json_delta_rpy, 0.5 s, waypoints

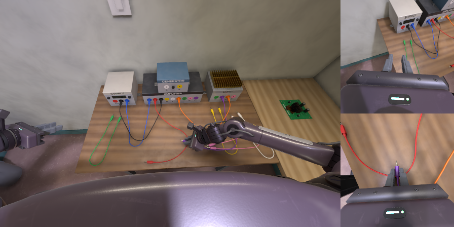R 362 -104 798, 18 46 -87, 93 -37 0, 12. L 388 453 986, 65 -31 -70, -42 -91 1, 24. Base. Camera 122 -2 1476, 53 -3 -85, -6 -100 0

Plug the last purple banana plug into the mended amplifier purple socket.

{"right": {"position": {"x": 7.9, "y": -9.5, "z": 67.4}, "rotation": {"roll": 0.0, "pitch": 0.0, "yaw": -8.1}, "grip": 0.00}, "left": {"position": {"x": -0.1, "y": 0.1, "z": 0.1}}}
